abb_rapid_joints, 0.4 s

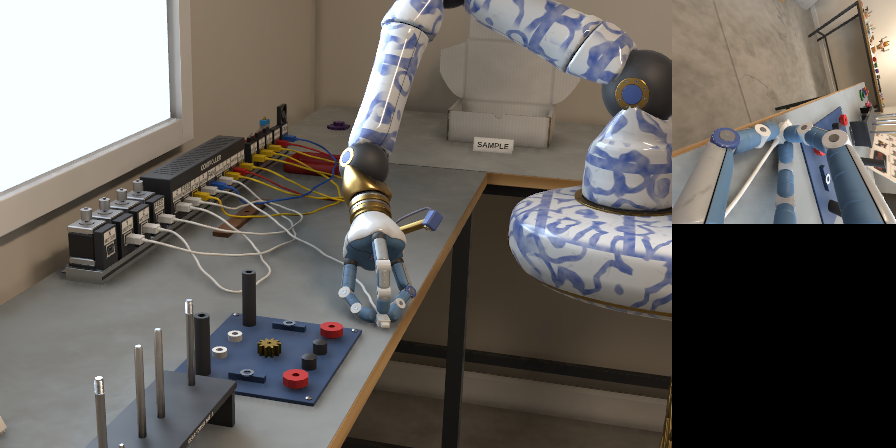R joints 15 60 36 115 -137 -34 96, 368 299 17, -30 76 -58, 70 59 41, 10, tips 0 -15 145, 7 4 142, -12 10 145. Torso joints 584. Base. Camera 111 1491 527, 25 -92 -31, -96 -27 2
MoveAbsJ [15.1,59.6,36.3,114.9,-136.6,-33.6,96.3], vmax, fine, tool0;
g_MoveTo 9.8;
Set_thumb [0.0,-14.6,144.7];
Set_index [7.0,4.2,141.9];
Set_middle [-12.4,9.9,144.9];
Set_torso [583.7];
Set_base [0.0,0.0,0.0];

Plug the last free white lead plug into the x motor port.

MoveAbsJ [15.7,54.3,37.4,116.7,-135.9,-35.8,98.9], vmax, fine, tool0;
g_MoveTo 10.5;
Set_thumb [0.0,-13.8,144.7];
Set_index [11.8,6.6,144.5];
Set_middle [-13.0,5.7,145.2];
